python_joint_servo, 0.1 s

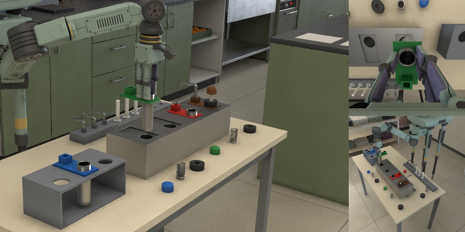R joints 39 117 -78 83 -64 104 50, 742 72 259, 0 -1 -100, 0 -100 1, 35. Torso joints 596. Base. Camera 1713 -1282 753, -51 80 -32, 83 56 5
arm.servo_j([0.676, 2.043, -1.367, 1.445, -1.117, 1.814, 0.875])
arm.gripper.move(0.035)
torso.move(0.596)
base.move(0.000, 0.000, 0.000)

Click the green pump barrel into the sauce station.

arm.servo_j([0.559, 2.049, -1.382, 1.410, -1.116, 1.814, 0.955])
arm.gripper.move(0.000)
